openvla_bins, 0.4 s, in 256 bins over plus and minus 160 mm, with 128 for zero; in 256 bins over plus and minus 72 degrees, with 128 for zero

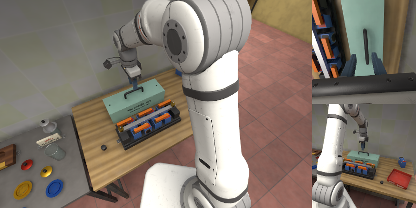R -108 -94 690, 0 60 80, -51 -69 52, 34. Base. Head 8 53. Camera 1410, 0 -61 -79

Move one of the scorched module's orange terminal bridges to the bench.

163 163 100 128 128 128 79 128 128 128 128 128
